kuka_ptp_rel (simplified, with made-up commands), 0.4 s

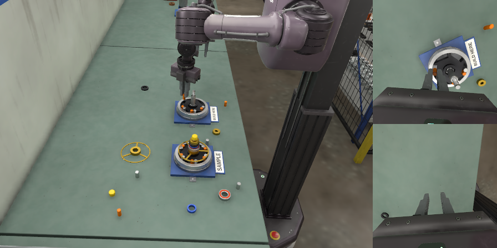R joints 112 85 -128 127 -76 -9 39, 327 -343 121, 0 0 -100, -100 -3 0, 28. L joints 90 2 -110 92 -70 -1 -118, 393 -50 83, 0 1 -100, -88 47 0, 10. Torso joints 773. Base. Camera 377 1003 762, 0 -78 -62, -100 -4 5

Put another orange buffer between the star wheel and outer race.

L: PTP_REL {A1 -1.21, A2 -0.42, A3 -1.01, A4 -0.80, A5 1.04, A6 -0.95, A7 -0.33}
L: GRIP(7.3)
